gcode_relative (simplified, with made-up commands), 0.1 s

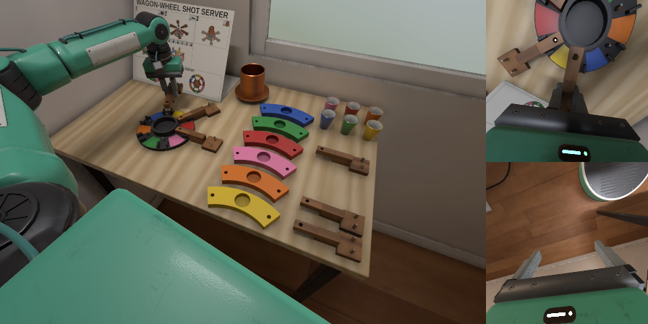R 337 -469 969, 0 0 -100, 0 100 0, 110. L 567 608 868, 1 -1 -100, -55 84 -1, 19. Base. Head 32 50. Camera 119 41 1317, 54 33 -77, 52 -85 0

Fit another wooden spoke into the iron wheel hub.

T2 G91 G1 X-1.7 Y8.0 Z0.1 A-0.3 B0.1 C1.6 S0.0
